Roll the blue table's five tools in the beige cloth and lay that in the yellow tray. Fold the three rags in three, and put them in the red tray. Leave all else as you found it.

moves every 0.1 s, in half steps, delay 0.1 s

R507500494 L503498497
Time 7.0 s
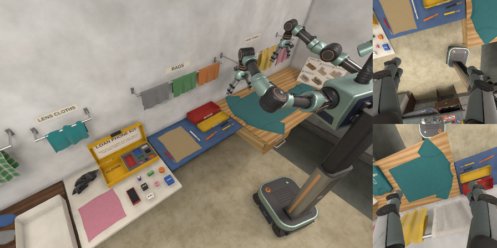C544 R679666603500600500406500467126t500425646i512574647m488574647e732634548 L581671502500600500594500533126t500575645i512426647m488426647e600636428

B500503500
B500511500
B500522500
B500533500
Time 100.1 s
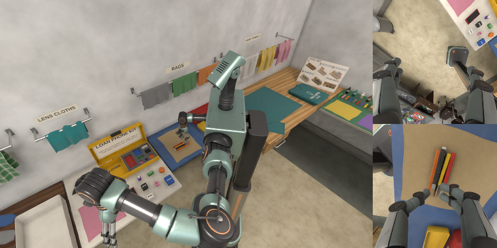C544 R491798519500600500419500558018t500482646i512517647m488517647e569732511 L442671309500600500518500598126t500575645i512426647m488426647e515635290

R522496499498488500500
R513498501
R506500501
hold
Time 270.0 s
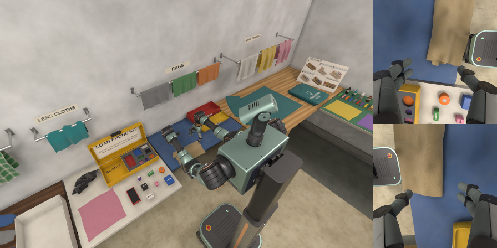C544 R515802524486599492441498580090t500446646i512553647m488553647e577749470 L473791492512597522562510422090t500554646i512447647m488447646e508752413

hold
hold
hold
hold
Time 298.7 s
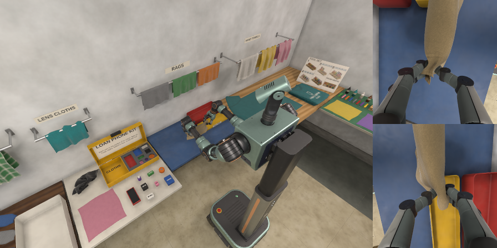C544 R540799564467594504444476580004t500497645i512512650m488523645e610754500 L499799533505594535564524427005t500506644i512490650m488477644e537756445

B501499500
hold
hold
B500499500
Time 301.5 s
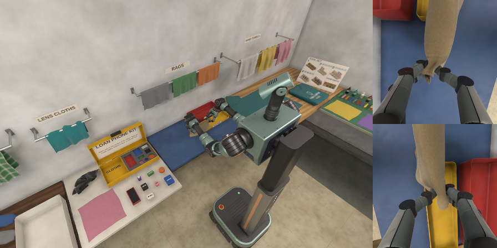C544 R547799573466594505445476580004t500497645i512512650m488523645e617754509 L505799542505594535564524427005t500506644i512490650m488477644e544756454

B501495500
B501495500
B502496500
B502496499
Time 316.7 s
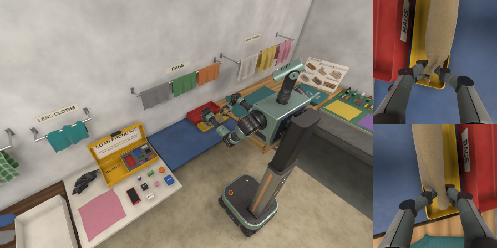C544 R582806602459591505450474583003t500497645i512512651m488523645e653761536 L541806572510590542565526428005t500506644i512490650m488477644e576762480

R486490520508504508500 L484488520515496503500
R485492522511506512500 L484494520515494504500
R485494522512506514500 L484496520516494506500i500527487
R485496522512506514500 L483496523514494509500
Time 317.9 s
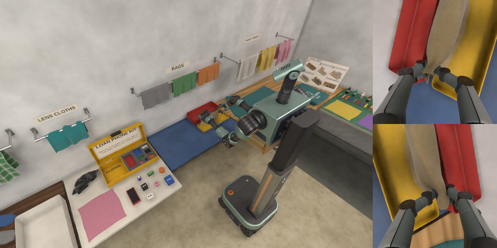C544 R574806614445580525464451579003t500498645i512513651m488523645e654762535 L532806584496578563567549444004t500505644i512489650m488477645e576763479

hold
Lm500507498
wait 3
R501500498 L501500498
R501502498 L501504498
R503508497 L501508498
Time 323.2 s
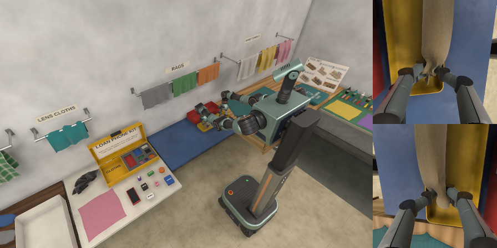C544 R582815602493596472439518577004t500497646i512512651m488523645e636729563 L541814571532595500554482418004t500505645i512489650m488478645e559739502

hold
hold
hold
R506496492
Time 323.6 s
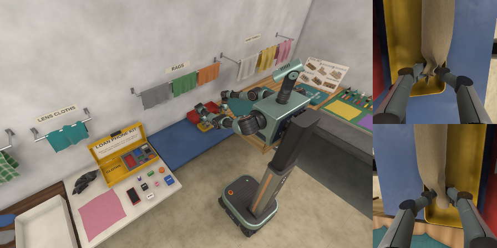C544 R582815602493596472439518577004t500497646i512512651m488523645e634723565 L541815572531595500554482418004t500505645i512489650m488478645e558739503

hold
hold
hold
hold
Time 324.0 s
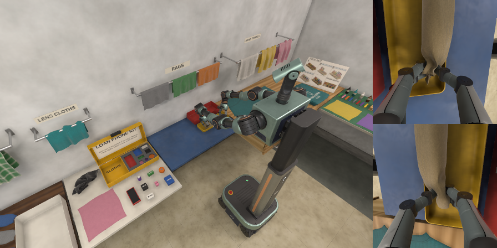C544 R582815602493596472439518577004t500497646i512512651m488523645e634722565 L541815572531595500554482418004t500505645i512489650m488478645e558739503

hold
L503498495
hold
hold
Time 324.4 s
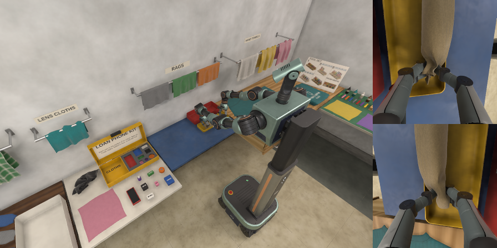C544 R582815602493596472439518577004t500497646i512512651m488523645e634722566 L541815572531595500554482418004t500505645i512489650m488478645e558739503

hold
R503498495502500501500e508542484
Re520572471 L501498498
R505502495505500503500t500512494i500479492m500498500 L500498498503500503500
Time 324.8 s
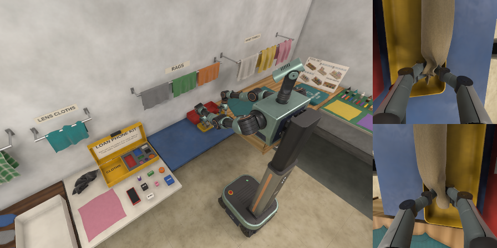C544 R582815602493596473439517577004t500497646i512512651m488523645e636729562 L541815572531595500554482418004t500505645i512489650m488478645e558738503

R503502497505502505500t500511495i500480492m500499500 L500500498505498505500
R502502500507502504500 L501502498507498504500
R502502500508502506500 L500504500507498504500
R500506500510502506500 L498506500508498506500
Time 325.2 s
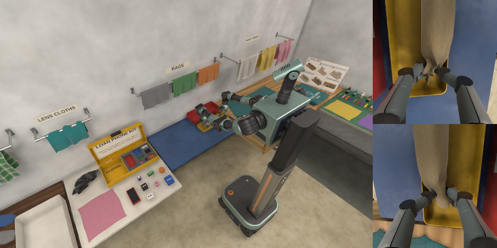C544 R582816603489597478439511579003t500497646i512512651m488523645e639739557 L541816573528596505556488418004t500505645i512489650m488478645e560743500

R499506502510502506500 L498506500510498506500
R499506502508502506500 L498506500508498506500
R500504500505500505500 L498506500505498505500
R502504500505500503500 L500504500505498503500
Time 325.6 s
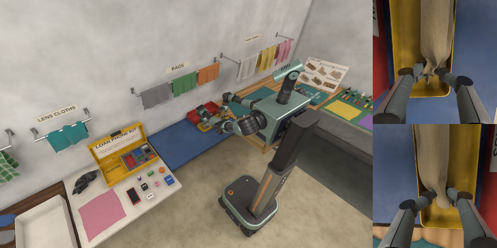C544 R582818603485597483440505580003t500497646i512512651m488523645e641743554 L540818573524596510558494418004t500505645i512489650m488478645e562746498

R500502500 L500502500
R501502498502502501500 L500500500502500501500
Rt500513493i500478491m500497499
R501500498500500500500t500515492i500476490m500496499
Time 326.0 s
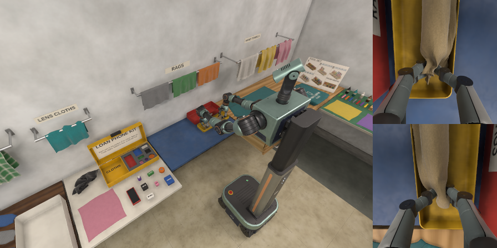C544 R581818604484597485440503580003t500497646i512512651m488522645e642745553 L540818574523596512558496419004t500505645i512489650m488478645e563747497

Rt500517491i500475489m500494499
Rt500519489i500473488m500494498
Rm500494498 Lt500481489i500527487
R502498500t500509493i500483491m500498499 L500498498t500491494i500517491m500503499
R500496502t500488499i500502495m500504501 L500496500t500510499i500497496m500497501
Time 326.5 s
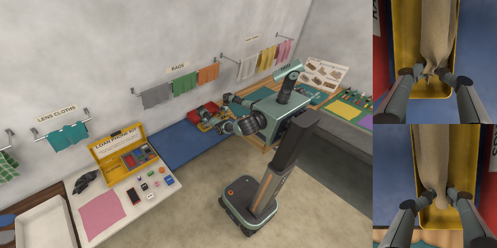C544 R581818604484597484440503580002t500497645i512512650m488520644e641744554 L540818574524596512558496419005t500506644i512489650m488478645e563747497

R499496502t500478500i500515497m500509502 L499494502t500522501i500482497m500493502
R499494502t500476501i500518497m500509502 L499494502t500525502i500482498m500493502
R498492500t500480500i500516499 L499492502t500519501i500483499
R498492500t500489500i500507499 L498492500t500508500i500493499
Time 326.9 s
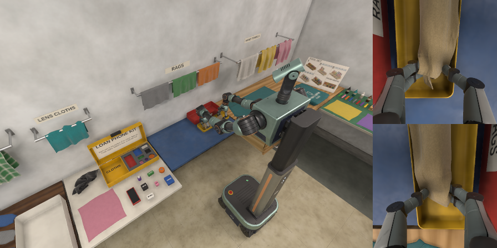C544 R580818605484597484440503580039t500472645i512528646m488528646e641743555 L539817575523596512558496419041t500530645i512472647m488472647e562746498

R500492500i500502500 L498494500t500503500
R500494500t500498501 L500494500t500499500
R500494500 L500494502
R498494500t500504500i500498500m500497500 L499492502
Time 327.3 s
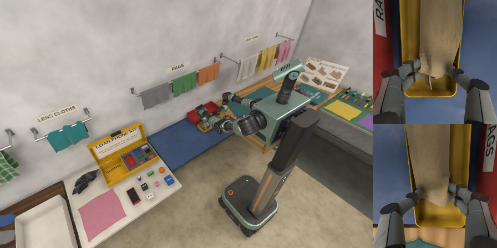C544 R580817605484597484440503580043t500469646i512529646m488529646e640742556 L539817575523596512558496419042t500531645i512471646m488471647e562745498

R499492502t500506499i500496500m500495500 L499494502
R499492502t500506499 L498494500
R500494502t500498500i500501500m500502500 L498494500
R500494500m500504500 L498494500
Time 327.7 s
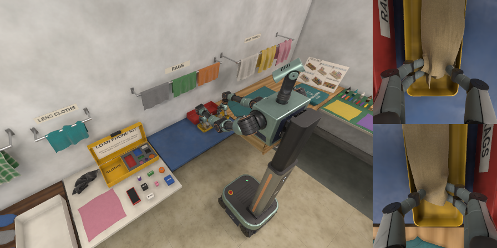C544 R579816606484597484440503580037t500472645i512527646m488526646e639740557 L538816576523596512558496419042t500530645i512471646m488471647e561744499

hold
L501496498
hold
R503496497
hold
R504492499500500502500 L501492496500498502500
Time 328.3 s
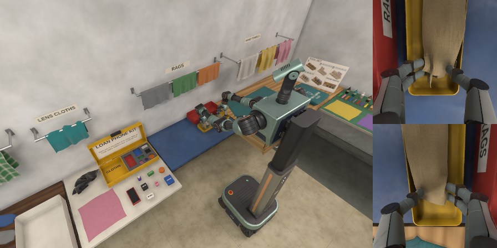C544 R579816607484597484440503580042t500470645i512528646m488529646e639739557 L538816576523596512558496419042t500530645i512471646m488471647e560743500

R506486501503500503500 L499486494503498503500
R511480502505502503500 L496480491505498503500
R512474499505502505500 L495474489507498504500
R512464499508502506500 L493466487508496506500
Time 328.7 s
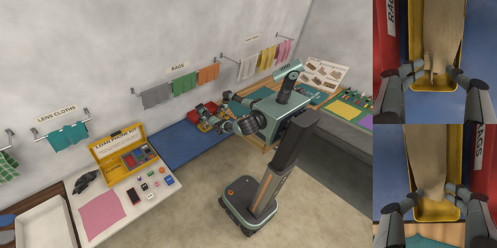C544 R581812607481597488441499581042t500470645i512528646m488529646e642745554 L536812575520597516559501420042t500530645i512471646m488471647e563748496

R513458501510504508500 L495460487510496508500
R510456500513504509500 L497456488513496509500
R510456498513504511500 L500456490515496511500
R509456496513504511500 L500456490515496511500
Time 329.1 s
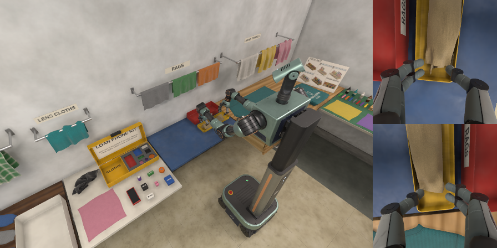C544 R582804608475597496443489582042t500470645i512528646m488529646e646752547 L535804573514596525561511422042t500530645i512471646m488471647e568755490

R510458498515504511500 L500456490513494511500
R507464496512504507500 L500462492510496508500
R505470497510502506500 L502470493510496506500
R503476497508502506500 L503478495508498506500
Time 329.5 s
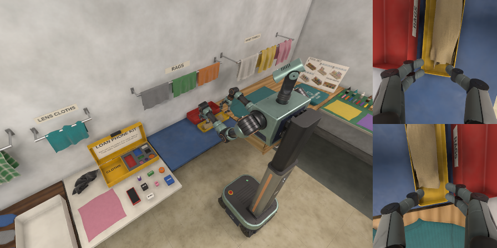C544 R584796608468595506447477581042t500470645i512528646m488529646e649757542 L535796572506594534563523426042t500530645i512471646m488471647e572758486

R503484497505502505500 L503484497505498505500
R501490498 L501490498
hold
hold
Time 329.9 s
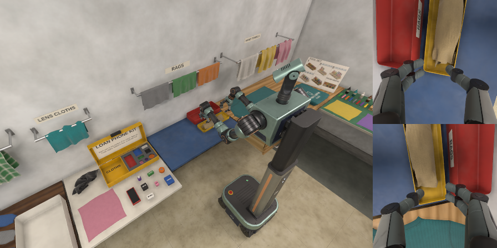C544 R584794607467594508448475581042t500470645i512528646m488529646e649758540 L535794572504593535563525426042t500530645i512471646m488471647e574759485

hold
hold
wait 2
L500498500
hold
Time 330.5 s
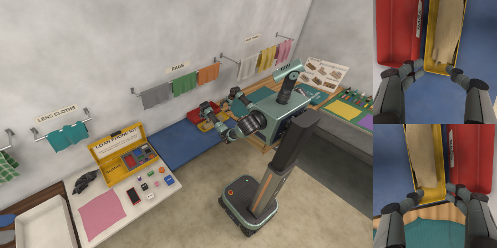C544 R584794607467594508448475581042t500470645i512528646m488529646e649758540 L535794572505593535563525426042t500530645i512471646m488471647e573759486

hold
hold
R497498505505500503500 L497498505505502503500
R495498512510498506500 L493496512510502506500
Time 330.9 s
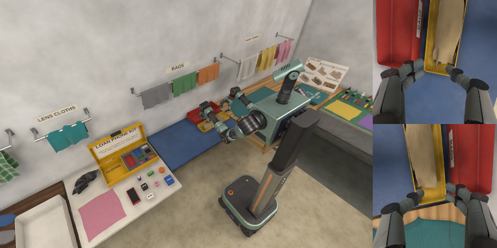C544 R583794608466594509448473581042t500470645i512528646m488529646e649758540 L534794573504593536563526426042t500530645i512471646m488471647e573759486

R490498519513498509500 L488498519513504509500
R486498526517498512500 L486496526517504512500
R480498536523496517500 L481496533522506515500
R479498540526494521500 L478496538527508518500
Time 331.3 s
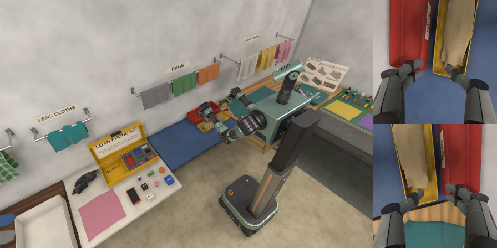C544 R579794615456587521449457575042t500470645i512529646m488529646e651759540 L530794580497587549556542429042t500530645i512471646m488471647e574760485

R479496540528494522500 L479494540529508520500
R478494536530496522500 L483492539530508522500
R479488534530496522500 L484486537530508522500
R479482534528496522500 L484482537529508520500
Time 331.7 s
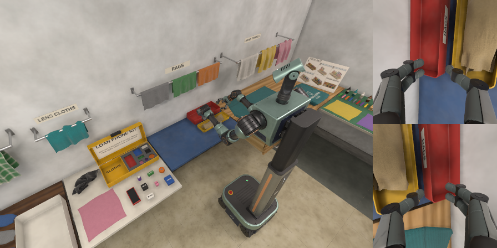C544 R574792624443574536455435562042t500470645i512529646m488529646e654761539 L526792589488573567544564437042t500530645i512471646m488471647e575761483

R483480531528496522500 L486478534529508520500
R484478529528496522500 L490476533529508520500
R485474524528496522500 L493474529529508520500
R485470522530494522500 L494470528531508519500
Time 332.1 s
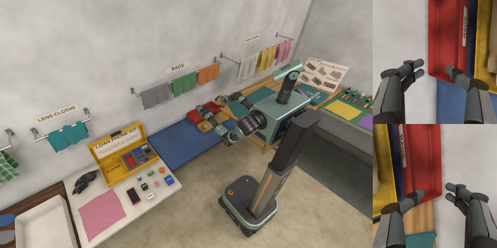C544 R571788630432558546464420548042t500470645i512529646m488529646e656762538 L524787596484558580533579449042t500530645i512471646m488471647e575762481

R488468519530494522500 L496468526531508519500
R490468517528496522500 L497466521529508520500
R493466514528496522500 L502466516530508522500
R498464507530496522500 L507464513530508522500
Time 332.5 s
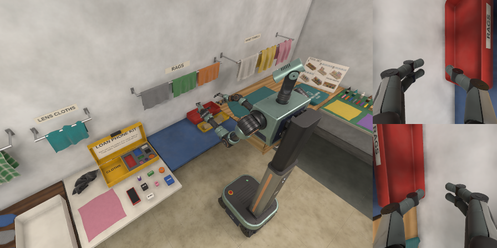C544 R568781634423536553476407528042t500470645i512529646m488529646e659763538 L523780601482537591517593466042t500530645i512471646m488471647e575763479

R500462502528496522500 L509464510529508520500
R500462500528494522500 L510462508529508520500
R500462502528494520500 L510464506527508518500
R502464501528496520500 L510464506527508518500
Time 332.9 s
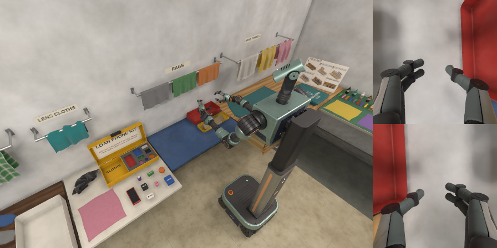C544 R568773635417513555490401508042t500470645i512529646m488529646e662764537 L525772603484515598503599485042t500530645i512471646m488471647e576764478

R503464497528496520500 L511464502527508518500
R506464492525496519500 L514464499527506518500
R509462487526496521500 L519464493528508520500
R514460482528494522500 L522462490529508520500
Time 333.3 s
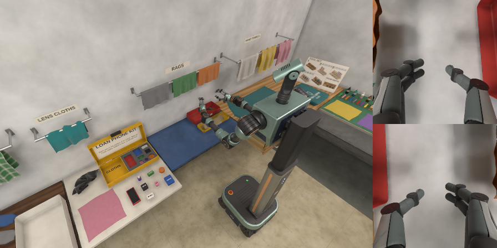C544 R569766634416491553504401490042t500470645i512529646m488529646e663765537 L528765604489494599489599505042t500530645i512471646m488471647e576764477

R518462479530496522500 L523462486529508520500
R520460479530496522500 L525462484529508520500
R521462476530496522500 L526464479532508521500
R523464474530494522500 L527466477532508521500
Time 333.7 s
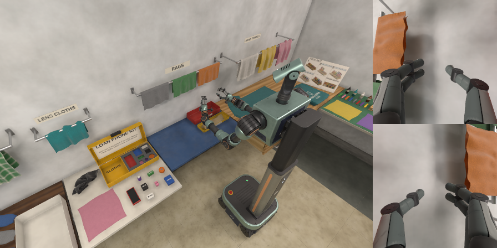C544 R572758630417468546519407470042t500470645i512529646m488529646e665765537 L533757601497472596476593527042t500530645i512471646m488471647e576765476

R524470473526496521500 L527470475527506518500
R523474474523498519500 L525474475525506517500
R519480477518498514500 L520482481517506512500
R514484482513498509500 L515486484513504509500
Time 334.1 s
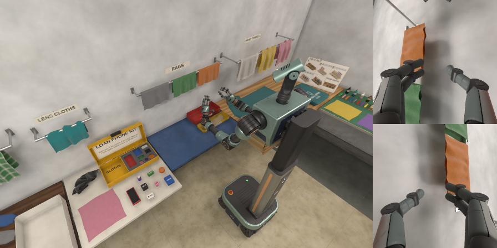C544 R577752624422450537532417455042t500470645i512529646m488529646e666765538 L538752596506455589467584544042t500530645i512471646m488471647e575765476

R508490490507498504500 L510490489508502506500
hold
hold
Lm500501500
R498494500500500502500t500504500i500496500m500495500 L499494502t500495500i500504500m500505500
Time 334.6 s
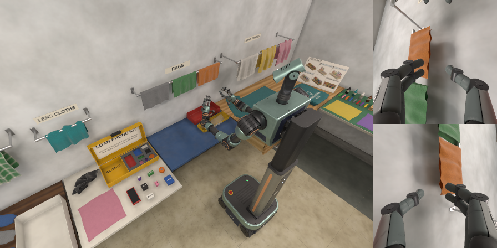C544 R578751624422448535533418453042t500470645i512529646m488529646e667765538 L539751595507453588466582546042t500530645i512471646m488471647e575765476

R493488506 L494490508502500500500
R487482513t500501500i500499500m500499500 L489484513i500504500
R484478518502500501500t500503500i500498500m500498500 L484478518502500501500i500501500
R480472521t500502500 L481472523t500495499i500503500m500504499
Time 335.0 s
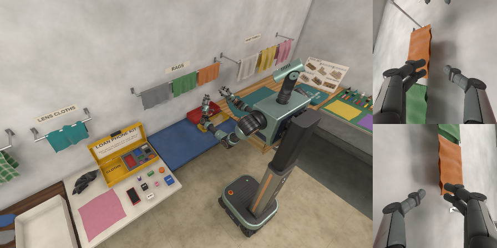C544 R575748627423447534535419453034t500474645i512525646m488525646e664763541 L536748599507452587465581547033t500525645i512475646m488476647e573763479

R476466527502500501500t500503500i500498500m500497500 L478464528502500501500t500499500i500500501m500501500
R474462529503500503500t500501500m500499500 L476462528503500503500t500501500i500501500m500499500
R476458528505500503500 L476460527505500503500
R479456524505498503500t500499500 L477458524505500503500i500501500m500499500
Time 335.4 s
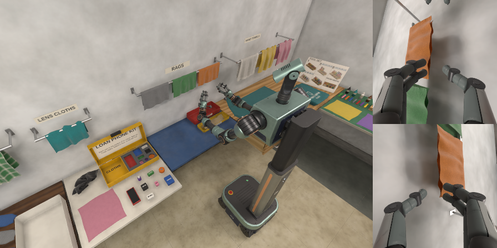C544 R570741633424445533536421451031t500476645i512524646m488523646e659758548 L532741604508450586464579549031t500525645i512476646m488476646e567758485

R482456521 L481456523
R486452518502500501500 L486452518503500503500
R489450513503500503500 L489450513
R492454508503500503500 L492454510502500501500
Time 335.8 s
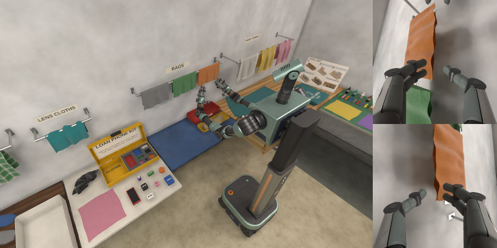C544 R566731637425442531538423449032t500475645i512524646m488523646e655753553 L528731609509448585463577551032t500525645i512476647m488476646e563753490

R495462505502500501500 L495462505502500501500
R499468502 L499470502
R500478500 L500478500
R501490498 L501488498502500500500
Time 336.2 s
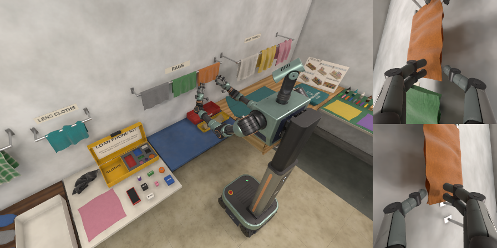C544 R566726638425442531538423449032t500475645i512524646m488523646e654752554 L527726610509448585462577552032t500525645i512476647m488476646e562752492

hold
hold
hold
R499492502t500504500i500496500m500496500 L499492502t500496500i500505500m500505500
R495488505 L496490507
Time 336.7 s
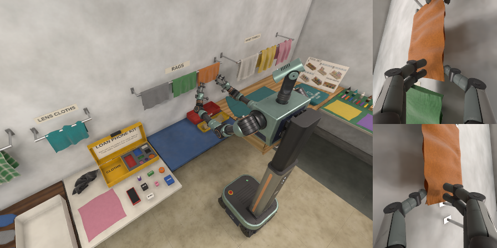C544 R566726638425442531538423449032t500475645i512524646m488523646e654752554 L527726610509447584463577552032t500525645i512476647m488476646e562751492

Rt500504500m500496500 L495492505t500496500i500505500
Rt500504500i500496500m500496500 Lt500496500i500505500m500505500
R501496498t500504500m500496500 Lt500496500i500505500
Rt500504500i500496500m500496500 Lt500496500i500505500m500505500
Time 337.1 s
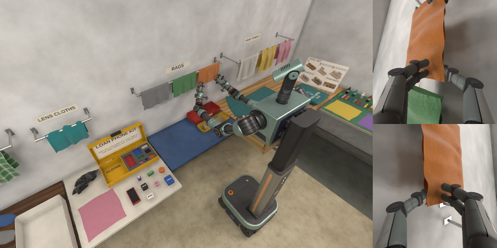C544 R565725639425442531539423449020t500481645i512518646m488518646e653751555 L526725611509447584463576552019t500519645i512483647m488483646e561750493

Rt500504500i500496500m500495500 Lt500496500i500505500m500505500
Rt500504500 Lt500496500i500505500m500505500
Rt500504500i500496500m500495500 Lt500496500i500505500m500505500
Rt500504500i500496500m500495500 Lt500496500i500505500m500505500
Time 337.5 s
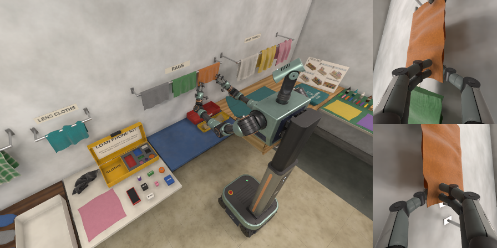C544 R565724639425442531539423449011t500486645i512514646m488513646e653751555 L526725611509447584463577552008t500514645i512489647m488488647e561750493

Rt500504500m500495500 Lt500496500i500505500m500505500
Rt500504500i500496500m500495500 Lt500496500i500505500m500505500
Rt500504500i500496500m500495500 Lt500496500i500505500m500505500
Rt500504500i500496500m500495500 Lt500496500i500506500m500505500
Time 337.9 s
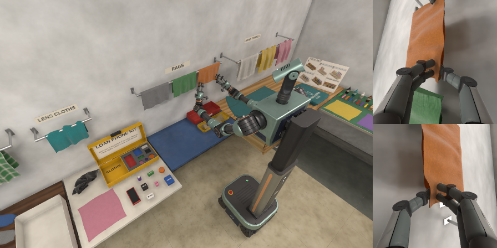C544 R565724639425442531539423449003t500490645i512511646m488508647e653751555 L526725611509447584463577552000t500510645i512494647m488493647e561750493

Rt500504500i500496500m500495500 Lt500496500i500506500m500505500
Rt500504500i500496500m500495500 Lt500495500m500505500
Rt500505500i500496500m500495499 Lt500498499i500504498m500502499
Rt500506500i500495500 Lt500492497i500508496m500506497
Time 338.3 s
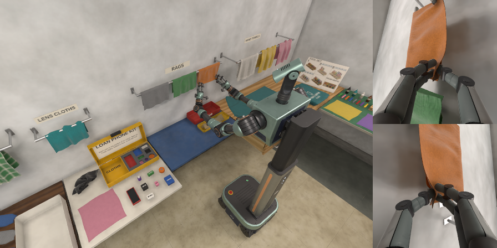C544 R565724639425442531538423449000t500492646i512507647m488505648e653751555 L526725611509447584463577552000t500510647i512495649m488496648e561750493

Rt500502499i500495500 Lt500488494i500511494m500510495
Ri500494499m500496498 Lt500486494i500513494m500511495
Rt500508497i500495498m500493497
Rt500513495i500494497m500490496
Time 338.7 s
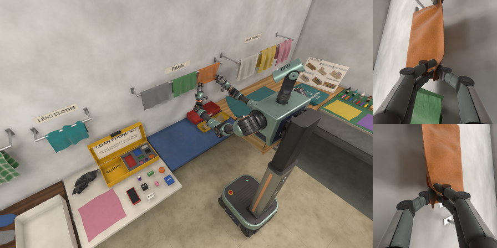C544 R565724639425442531539423449000t500492647i512504648m488505648e653751555 L526725611509447584463577552000t500509646i512495648m488498647e561750493

Rt500516493i500492495m500488495
Ri500491495
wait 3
R506492490498500499500 L508490490496500499500
R510486483495500495500 L514484482493500496500
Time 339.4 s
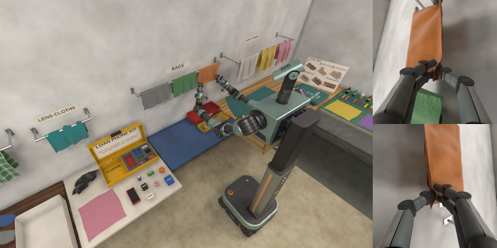C544 R565724639425442531538423449000t500494647i512505647m488505648e654752555 L526724611509448585463577551000t500509646i512495648m488498647e562751492

R518476471492500492500 L520474472490500492500
R523466466487500489500 L523466466487500491500
R523460466485500487500 L522458464485500489500
R522456470485500487500 L519454469483500488500
